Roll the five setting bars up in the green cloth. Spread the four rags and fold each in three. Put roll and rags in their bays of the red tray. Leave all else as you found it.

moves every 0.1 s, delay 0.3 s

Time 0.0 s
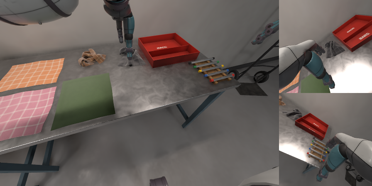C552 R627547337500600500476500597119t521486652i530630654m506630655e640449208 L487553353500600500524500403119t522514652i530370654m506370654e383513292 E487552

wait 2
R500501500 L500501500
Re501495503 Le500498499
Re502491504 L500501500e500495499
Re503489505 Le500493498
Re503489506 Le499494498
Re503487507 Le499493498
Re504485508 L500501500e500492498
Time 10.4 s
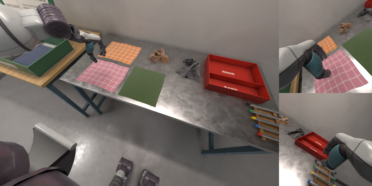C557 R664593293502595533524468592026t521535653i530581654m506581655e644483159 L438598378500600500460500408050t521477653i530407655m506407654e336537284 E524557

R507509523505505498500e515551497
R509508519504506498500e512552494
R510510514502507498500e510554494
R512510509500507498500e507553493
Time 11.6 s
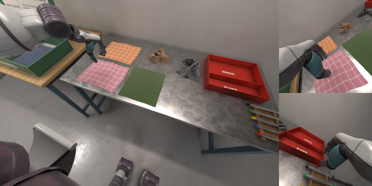C557 R677605307517593532541464584026t521535653i530581654m506581655e656541154 L438599378500600500460500408050t521477653i530407655m506407654e336537284 E524557

R505514468490500504500e487531485
R503511468491498504500e487526487
R502511469491497505500e487523486
R501510470492497505500e487521488
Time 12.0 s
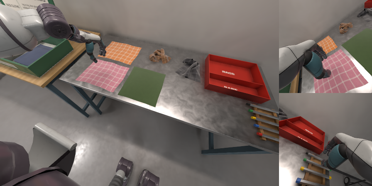C557 R680610296515597520544476587026t521535653i530581654m506581655e651558148 L438599378500600500460500408050t521477653i530407655m506407654e335537284 E524557

R499508472493497505500e488518488
R498507474494496504500e489514489
R498506477495496504500e490512491
R499504480496497503500e491510492
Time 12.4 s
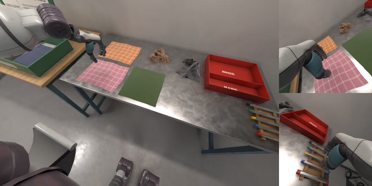C557 R681616281507599508541490591026t521535653i530581654m506581655e645570142 L438599378500600500460500408050t521477653i530407655m506407654e336537284 E524557

R499503484497498503500
R499503488497498502500
R499501493498498501500
R499501497
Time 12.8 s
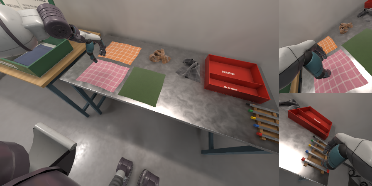C557 R680618271502600502537498593026t521535653i530581654m506581655e640576137 L438599378500600500460500408050t521477653i530407655m506407654e336537284 E524557

R500500499
hold
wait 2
R500505500
R500510500
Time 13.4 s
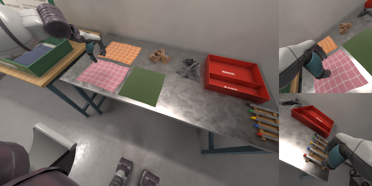C557 R680619268500600500535500594026t521535653i530581654m506581655e639577135 L438599378500600500460500408050t521477653i530407655m506407654e336537284 E524557

R499515500
R499518500
R499522501
R500523500
R500523500
